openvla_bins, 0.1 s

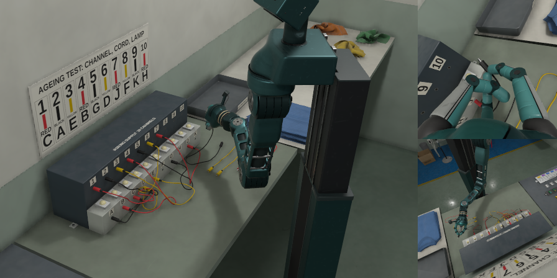R 3 -88 2164, -28 2 96, 62 77 16, 16, tips 0 29 104, 8 5 149, -9 5 149. Base. Camera 2009, 3 -84 -53

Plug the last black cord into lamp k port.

127 142 128 116 129 107 3 128 128 128 128 128 128 128 128 128 128 128 128
